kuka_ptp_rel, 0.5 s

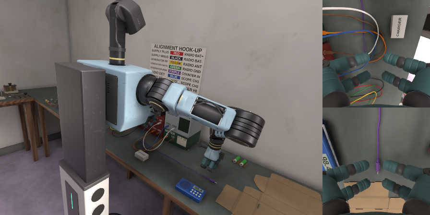R joints 49 80 -81 113 71 -64 37, 361 -362 839, -1 0 -100, 100 0 -1, 19, tips 19 -18 109, 19 18 109, -19 17 109, -19 -18 109. L joints 53 30 -75 125 60 -103 86, 319 51 937, 0 0 -100, -100 1 0, 19, tips 19 17 109, 19 -17 109, -19 -17 109, -19 17 109. Torso joints 760. Base. Camera -399 -590 1403, 75 57 -32, 63 -77 10

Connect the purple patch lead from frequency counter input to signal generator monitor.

R: PTP_REL {A1 -2.07, A2 -2.87, A3 -0.86, A4 -4.04, A5 -1.59, A6 2.75, A7 -0.33}
R: GRIP(19.5)
